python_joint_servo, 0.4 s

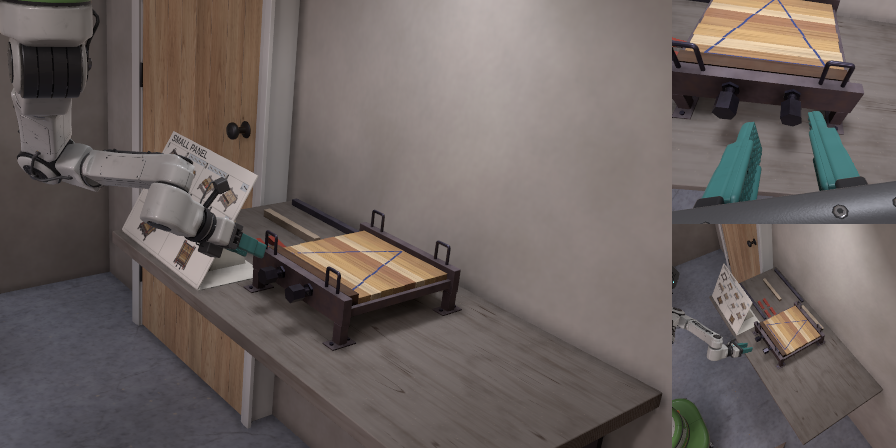R joints -78 53 126 141 15 -79 91, 706 -54 200, 86 0 -52, 16 -95 26, 42. Torso joints 599. Base. Camera -134 -1340 842, 59 72 -35, 79 -61 8
arm.servo_j([-1.367, 0.923, 2.204, 2.468, 0.255, -1.384, 1.587])
arm.gripper.move(0.042)
torso.move(0.599)
base.move(0.000, 0.000, 0.000)

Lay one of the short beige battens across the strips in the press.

arm.servo_j([-1.366, 0.923, 2.204, 2.467, 0.254, -1.384, 1.587])
base.move(0.042, 0.001, -0.028)
